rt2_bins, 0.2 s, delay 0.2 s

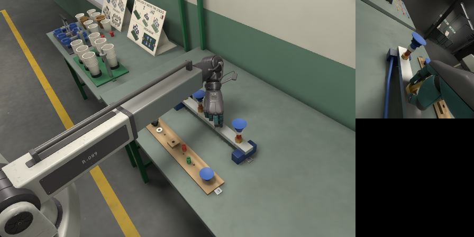R 704 261 80, 0 0 -100, -38 -92 0, 23, tips 12 27 122, 24 65 123, 5 65 122, -8 28 65, -17 31 56. Base. Camera 396 -449 862, 14 71 -69, 94 -32 -13

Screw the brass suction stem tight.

0 128 128 128 128 129 183 156 129 124 127 129 133 128 128 133 128 128 128 132 127 128 131 128 128 128
